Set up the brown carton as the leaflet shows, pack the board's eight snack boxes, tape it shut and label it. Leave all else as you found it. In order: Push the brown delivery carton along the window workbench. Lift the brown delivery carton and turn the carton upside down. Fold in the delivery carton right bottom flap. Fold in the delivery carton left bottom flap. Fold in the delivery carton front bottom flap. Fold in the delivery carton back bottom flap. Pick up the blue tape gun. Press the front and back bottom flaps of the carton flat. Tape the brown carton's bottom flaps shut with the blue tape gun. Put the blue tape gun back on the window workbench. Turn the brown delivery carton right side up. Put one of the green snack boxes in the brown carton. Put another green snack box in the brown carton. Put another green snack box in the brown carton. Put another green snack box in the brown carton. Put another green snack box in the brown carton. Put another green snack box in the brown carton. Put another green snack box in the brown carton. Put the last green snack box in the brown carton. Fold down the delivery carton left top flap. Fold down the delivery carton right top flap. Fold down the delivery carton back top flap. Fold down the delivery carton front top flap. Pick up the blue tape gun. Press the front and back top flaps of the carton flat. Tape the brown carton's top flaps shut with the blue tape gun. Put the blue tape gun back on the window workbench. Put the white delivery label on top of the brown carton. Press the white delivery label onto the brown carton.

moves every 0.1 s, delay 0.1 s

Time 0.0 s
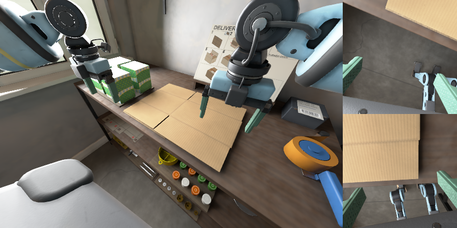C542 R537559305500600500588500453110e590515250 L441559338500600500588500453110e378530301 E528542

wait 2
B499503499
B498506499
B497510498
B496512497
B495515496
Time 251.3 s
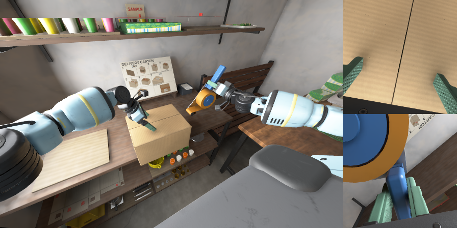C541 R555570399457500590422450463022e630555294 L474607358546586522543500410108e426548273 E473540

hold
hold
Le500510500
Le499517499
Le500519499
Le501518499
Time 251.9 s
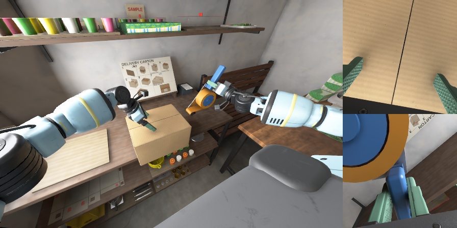C541 R555570399457500590422450463022e630555294 L474607358545586522543500410109e425551273 E473540

Le501518499
R500499500 Le502519499
Le504519499
Le506519499
Le507518499
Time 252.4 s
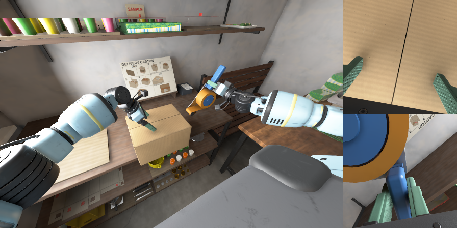C541 R555570399457500590422450463022e630555294 L474607358545586522543500410109e426559272 E473540

Le507518499
Le508517499
L500506500e510517499
Le511516499
Le512515498
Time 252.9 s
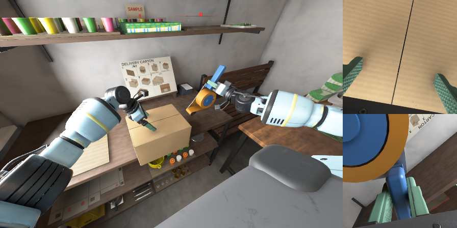C541 R555570399457500590422450463022e630555294 L474607357545587522543500410109e430567272 E473540

Le513514498
Le514513498
Le514512498
hold
hold
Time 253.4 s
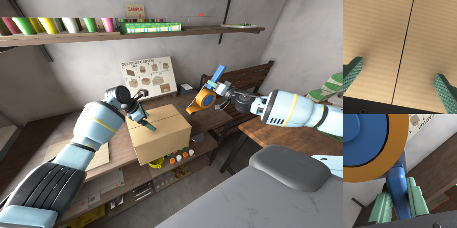C541 R555570399457500590422450463022e630555294 L474607357545587522543501410109e436573271 E473540

hold
R499514500500501503500 L500507500
R498528499499502504500 L500508500
R496534498499502505500
R494528498499501505500
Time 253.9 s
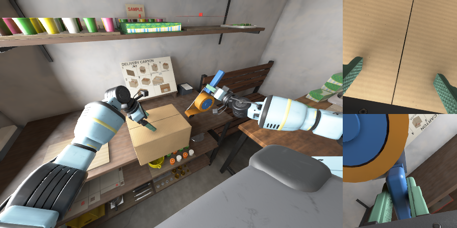C541 R554578399459499591423447464022e629558295 L474607358545586522543500410109e437574271 E473540

R490518496
R486507494
R485501494
R487500495
R492500497
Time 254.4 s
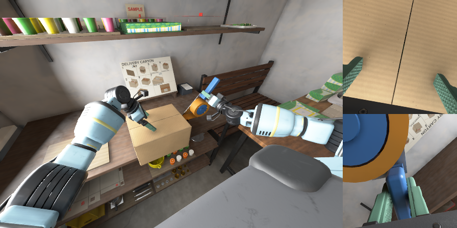C541 R548584396459498591424444465022e627564297 L474607358545586522543500410109e437574271 E473540

hold
R499499501499500501500
hold
hold
R497500499
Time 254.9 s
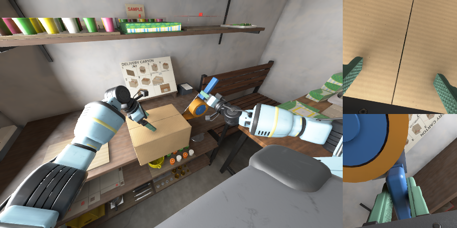C541 R547584395459499591424445466022e626565297 L474607358545587522543500410109e437573271 E473540

R494500498
R494500498
hold
hold
R495494498
